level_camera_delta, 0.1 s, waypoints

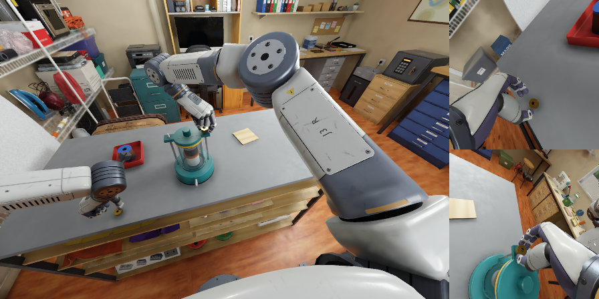R -76 339 450, 0 100 0, 95 0 -30, 17, tips 16 30 124, 23 64 125, 6 61 125, -10 43 56, -22 42 51. L -393 512 226, 0 100 -1, 100 0 0, 37, tips 15 -21 125, 23 -73 125, 6 -73 125, -10 -40 66, -21 -39 60. Base. Camera 568, 0 71 70, 100 0 0

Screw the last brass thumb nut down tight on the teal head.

R500499501500492500504t500497500i500503500m500503500r500500501l500500500 L500500501501501500501t500501500i500499500m500499500r500500499l499499498 B500500500
